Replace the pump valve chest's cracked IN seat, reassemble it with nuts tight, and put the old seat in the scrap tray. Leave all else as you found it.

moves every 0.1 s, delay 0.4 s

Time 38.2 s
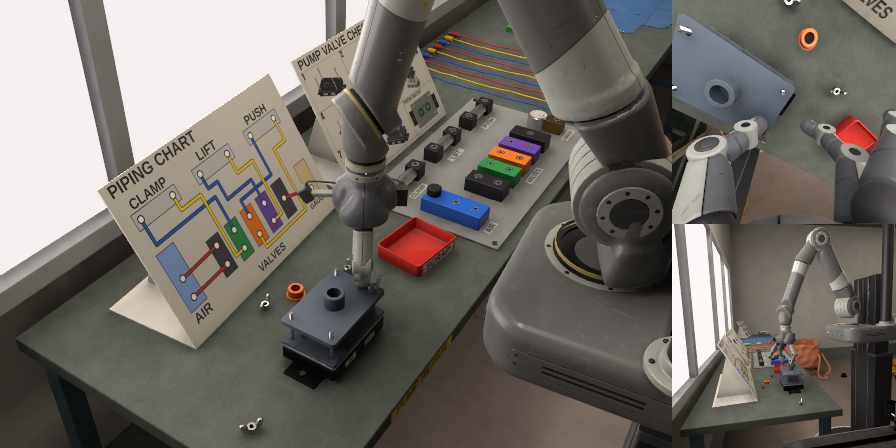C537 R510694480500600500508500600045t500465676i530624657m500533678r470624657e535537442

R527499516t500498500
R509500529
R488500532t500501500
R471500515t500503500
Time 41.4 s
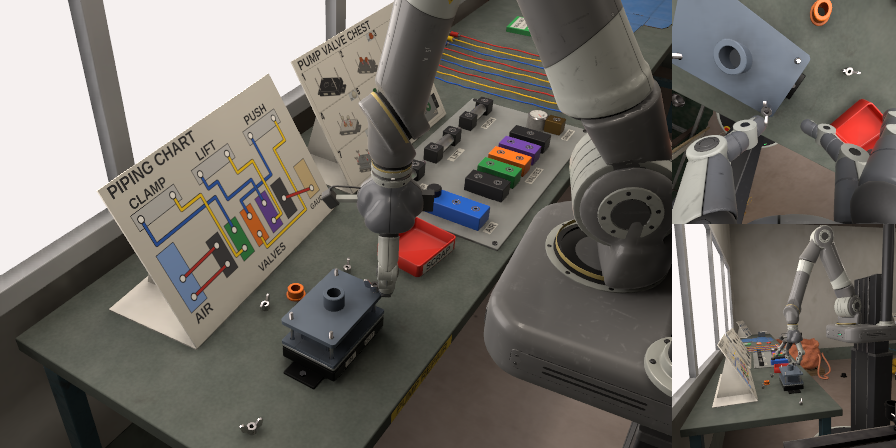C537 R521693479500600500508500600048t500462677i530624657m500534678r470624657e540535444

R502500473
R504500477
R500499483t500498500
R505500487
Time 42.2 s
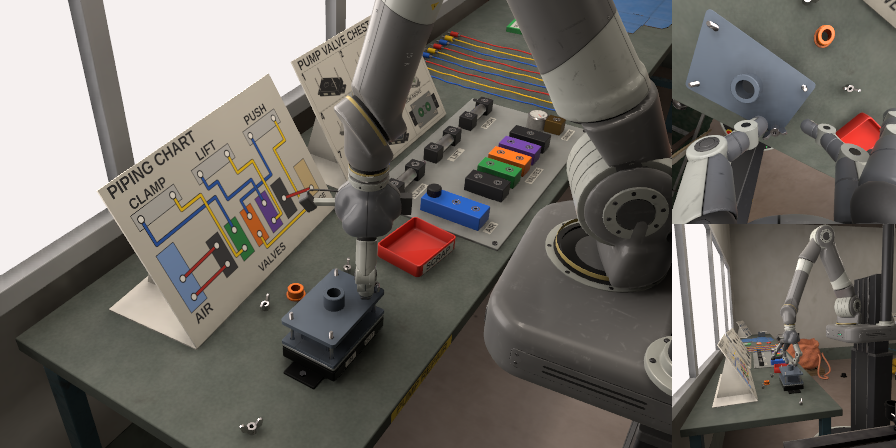C537 R511693472500600500507500600045t500465676i530624657m500534678r470624657e537535437

hold
hold
R500500500500480500500t500504500m500496500
R499500501500464500500t500511500m500488500
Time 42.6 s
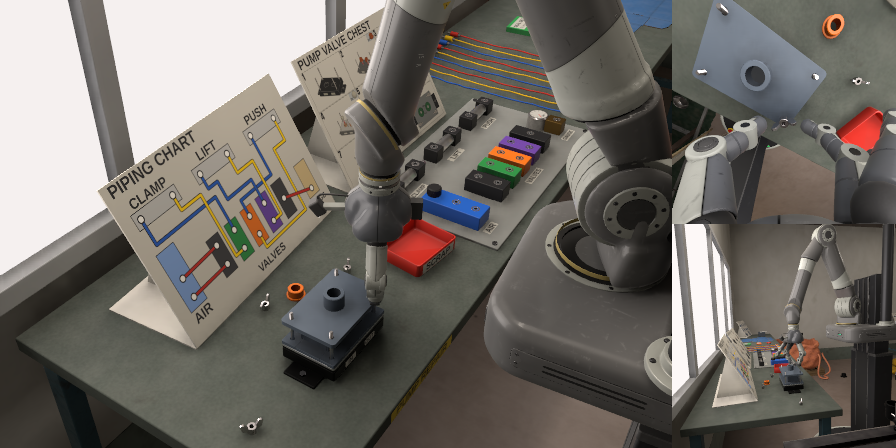C537 R514693470500600500508500600046t500464676i530624657m500534678r470624657e539534437

R500500501500474500500t500511500
R500500500500491500500t500502500i500499501m500497499
Rt500501499i500494505m500497498r500497503
Ri500493506r500495504
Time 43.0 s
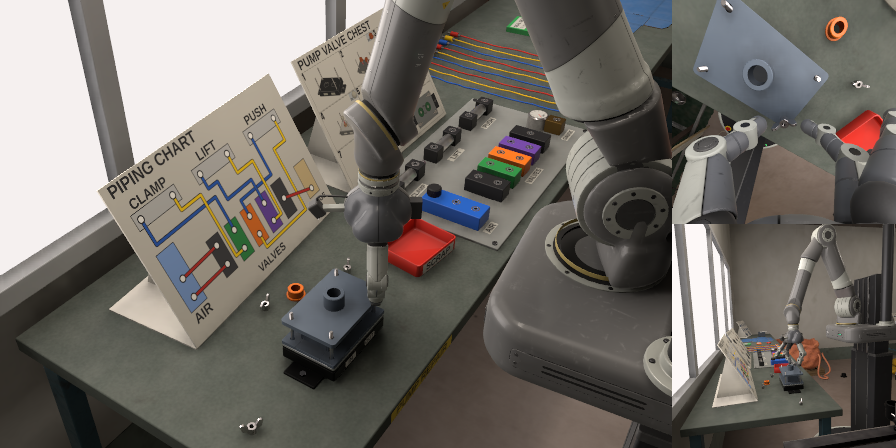C537 R514693470500600500495500600045t500465676i530624657m500533678r470624657e540534438

Rt500505499i500492506m500494499r500494505
Ri500493506
R500498500i500494505r500499500
R500493500i500495503
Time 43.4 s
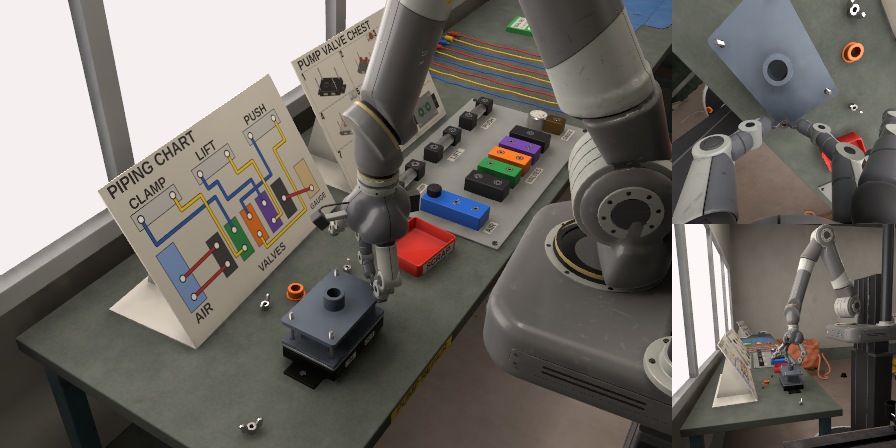C537 R514693470500600500472500596033t500470676i530622660m500526678r470623658e540533439

R500487500i500501499
R500483501i500501499r500504497
R499483503500502500500i500499501
R493490511500507500500
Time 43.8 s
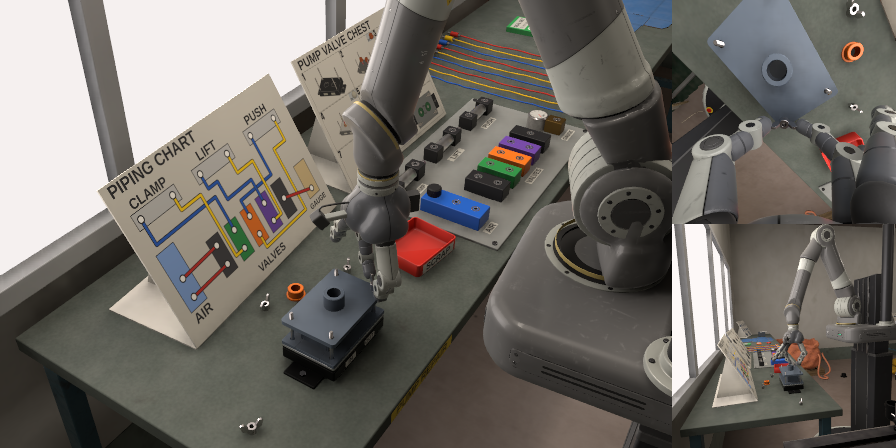C537 R514692470500600500472500596031t500471676i530614666m500526678r470613666e542533439

R485497520500512500500
R476501533500519500500
R470504542500525500500i500501499
R468514545500526500500
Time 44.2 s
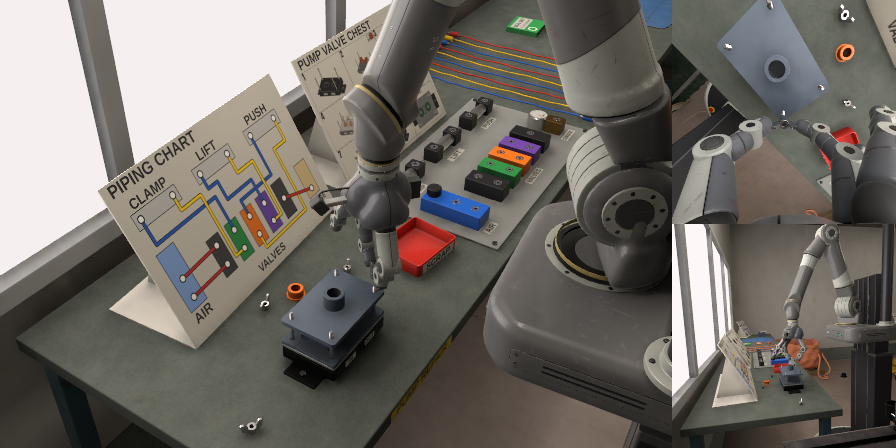C537 R514685471500600500475500597031t500471676i530613667m500526678r470613667e547530436

R469526543500525500500
R477537533500520500500i500499501
R485543522501513501500
R493544511501507502500
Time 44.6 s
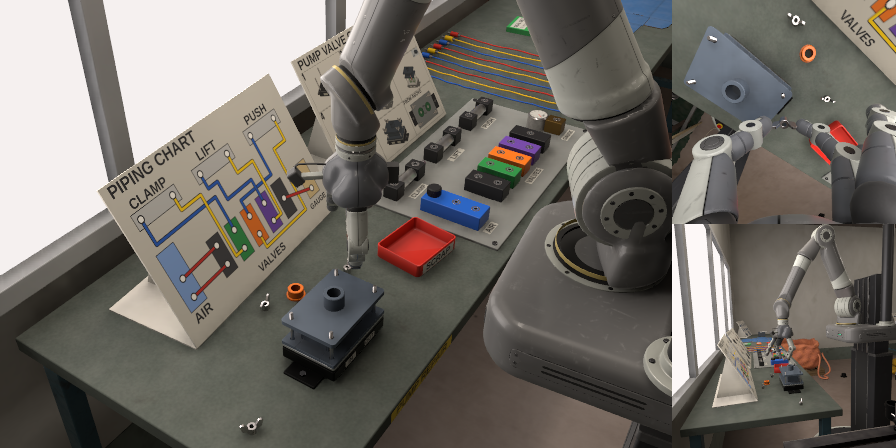C537 R503686486500600500506500600031t500471676i530611668m500526678r470614666e533538442

R498541503i500500499
R500531500
R501519499
R501508499i500500501
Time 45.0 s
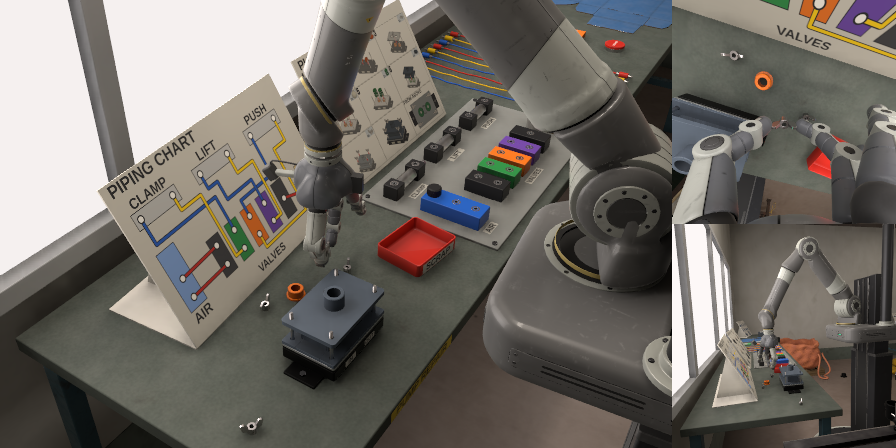C537 R494701499501600499531500595031t500471676i530612668m500526678r470614666e519550450

hold
R500500499
Ri500503497
Rt500502500i500504497m500496499
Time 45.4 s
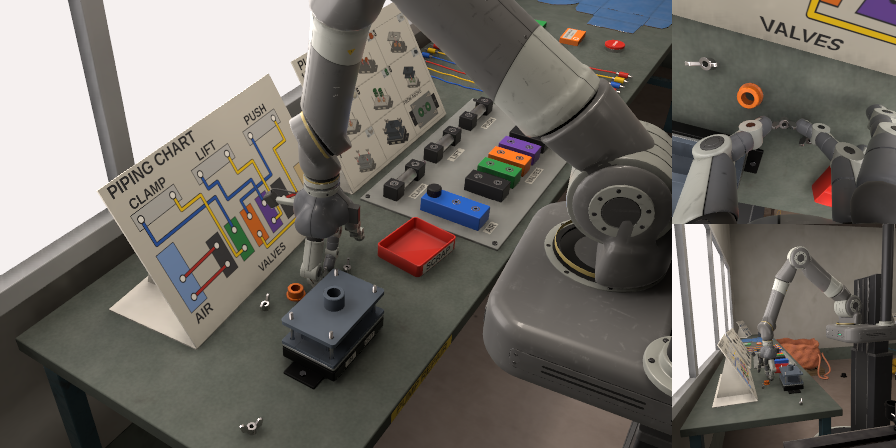C537 R494715500500600499533500594031t500471676i530611667m500526678r470614666e513559457

Rt500501500i500502499m500499500r500501499
R500501500t500499500i500501500m500501500r500501500
Rt500498500m500502500
Rt500496500m500503500r500501499
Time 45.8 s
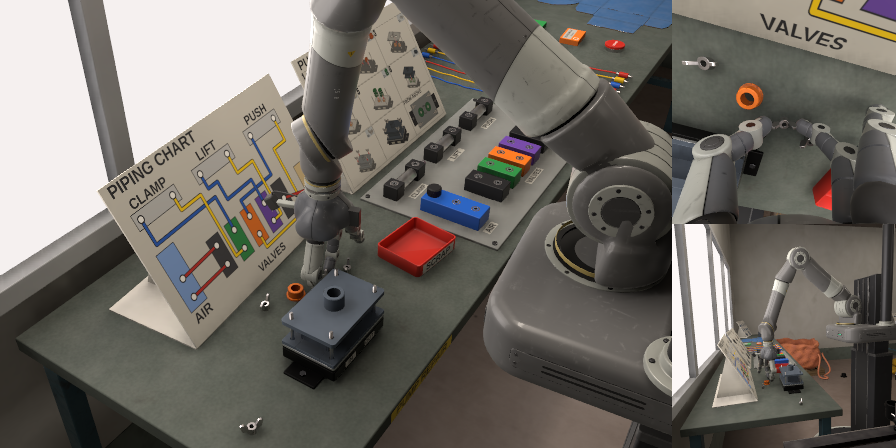C537 R494715500500600500533500594031t500471676i530611668m500526678r470614666e514559458

Rt500495500m500504500
R500498500i500507495m500505500r500505496
R500490500i500506495r500508494
R501479499500499500500r500508493
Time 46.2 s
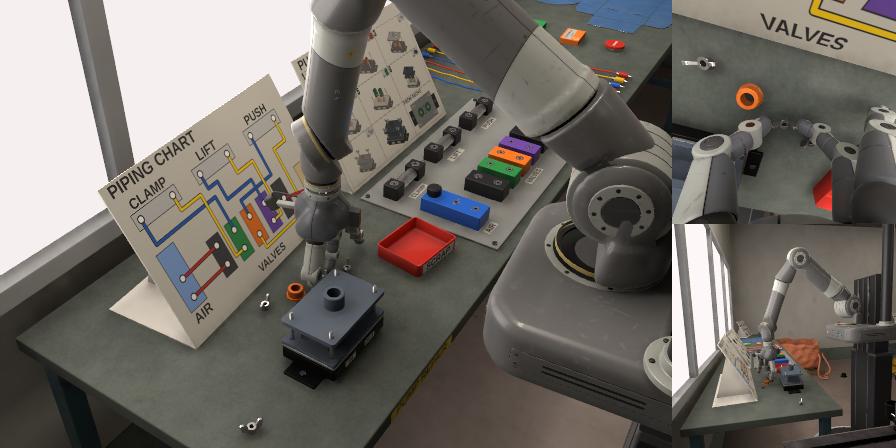C537 R493716500500600500533500594034t500470676i530612667m500528678r470613666e513559458

R501465495500495500500i500505496r500506495
R501456489500489499500i500506495r500504497
R503452475500476499500
R504454463500463499500i500505496r500501499
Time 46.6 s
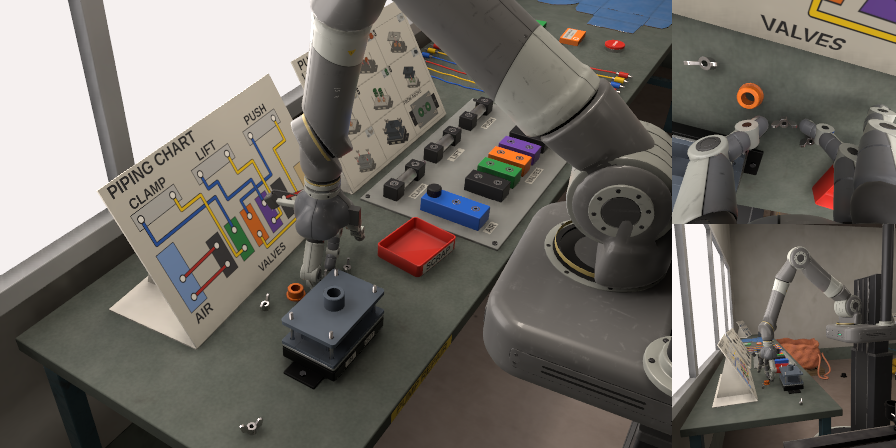C537 R494713500500600500533500594044t500466676i530614666m500533678r470619662e515556455

R506463455500455499500i500505496
R506474452499452499500i500505496
R506487452499451499500i500505496
R506497454499454499500i500505496
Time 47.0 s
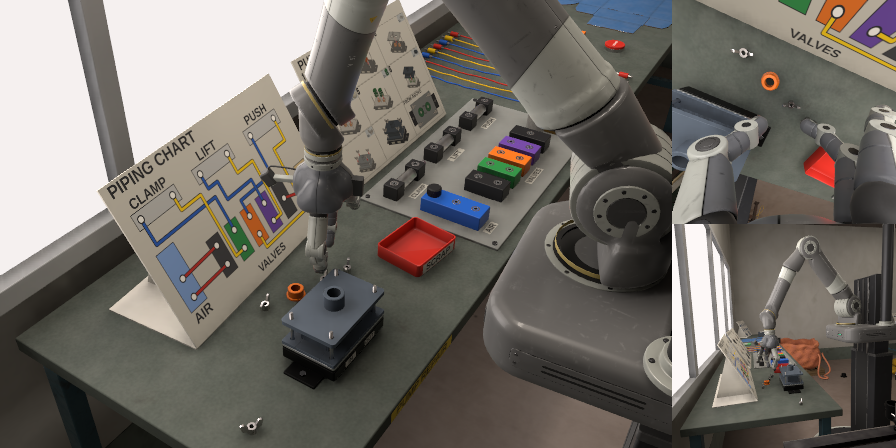C537 R494693492499600500506500600044t500465676i530615665m500533678r470623658e529541444

R504504464500464499500i500505496
R503507476500476499500i500504496
R501506488499488500500
hold
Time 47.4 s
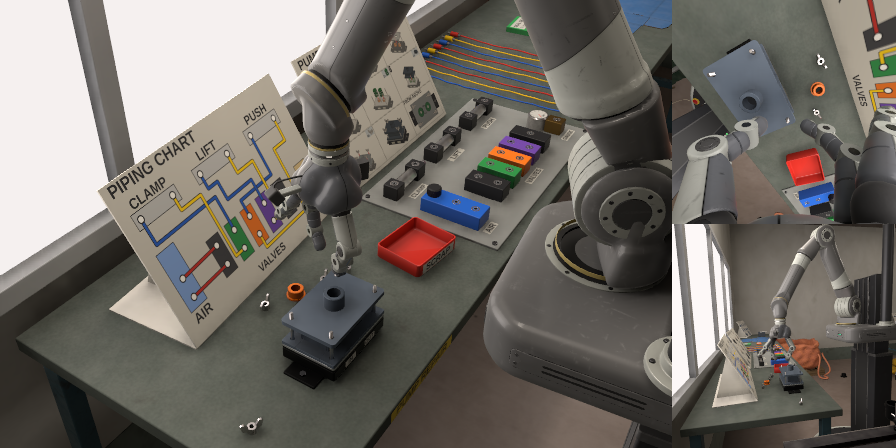C537 R497684471499600500438499579044t500465676i530620661m500533678r470623659e542532437

hold
hold
hold
R500503501
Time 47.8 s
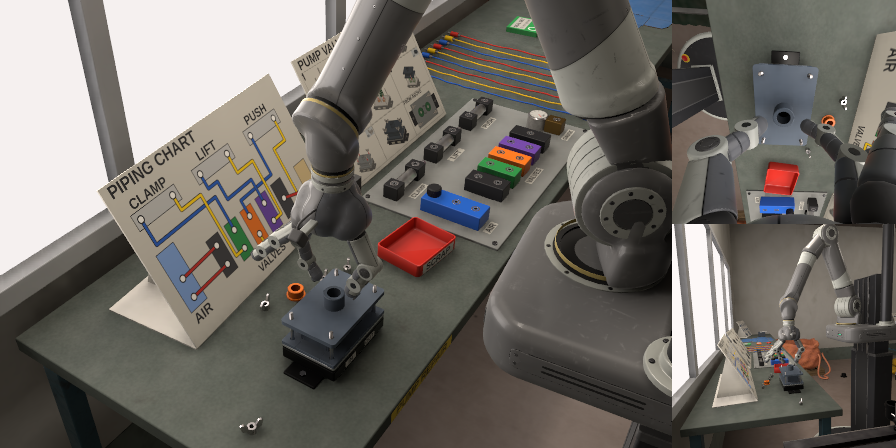C537 R498686462500600501417500556044t500465676i530623658m500533678r470623659e542532436

R500508501
R500514500
R501517500t500505500m500495500
R500514500t500512500m500487500
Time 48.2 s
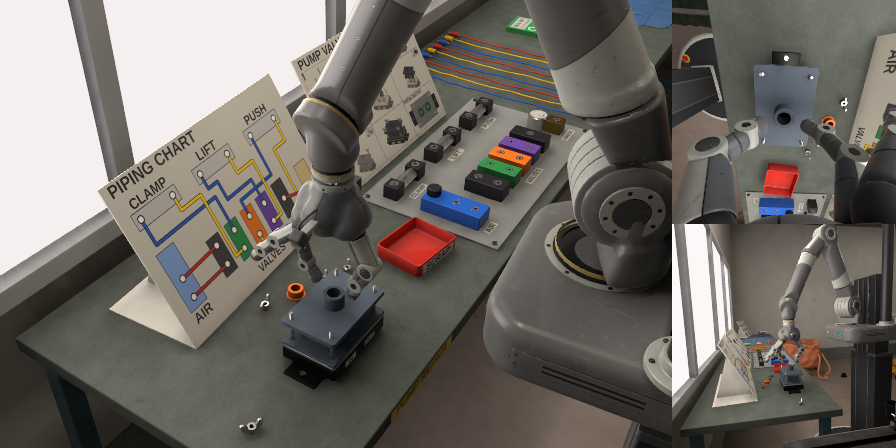C537 R498687462500600500417500556044t500465676i530625657m500533678r470623659e542533437

R500509500500500500500t500504499i500499501m500494498r500501499
Rt500503500i500501500m500497500r500502498
Rt500503499m500496499
Rt500507498i500496504m500489497r500499500
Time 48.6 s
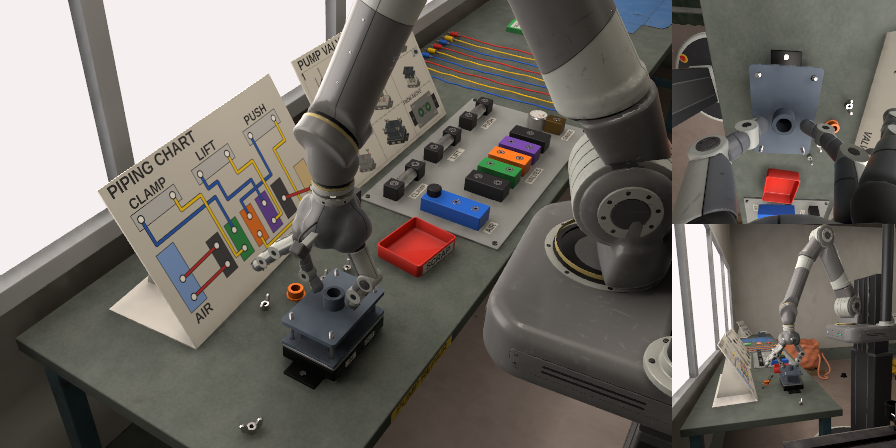C537 R498693462500600500417500556036t500469676i530625657m500529679r470623659e536536439

Rt500511497i500492507m500483495r500496504
Rt500512496i500490508m500482494r500493506
Rt500511497i500491507r500493505
R500499500i500493505r500493505
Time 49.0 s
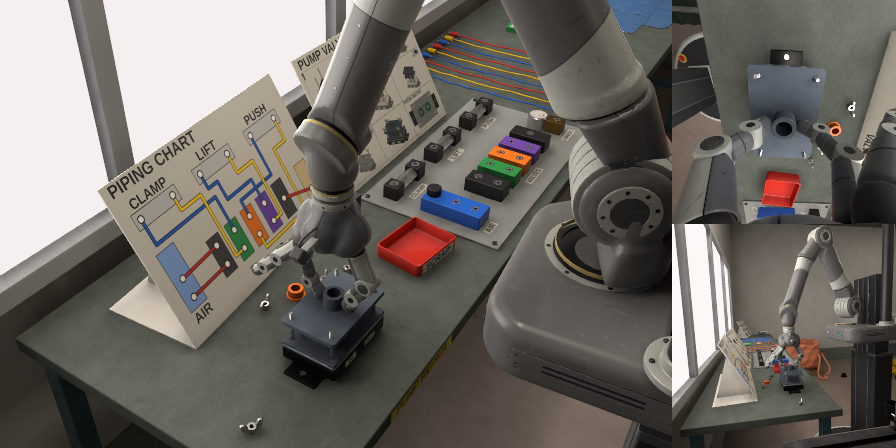C537 R498694462500600500417500556030t500472676i530624658m500525678r470621660e535536439

R500492500i500497502r500493505
R500483500i500499501r500492505
R501469500
R500458499
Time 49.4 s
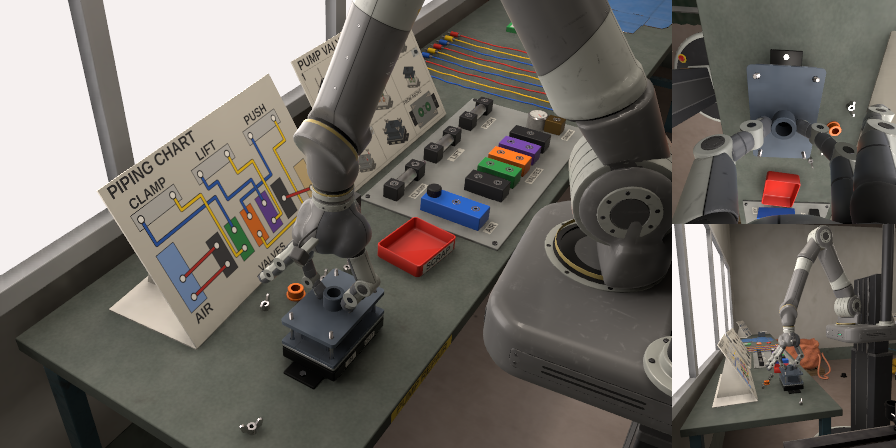C537 R498694462500600500417500556028t500473676i530610669m500524678r470612667e535536439

R500458499r500496502
R499466498r500496502
R497481490
R495493477i500499500r500496502
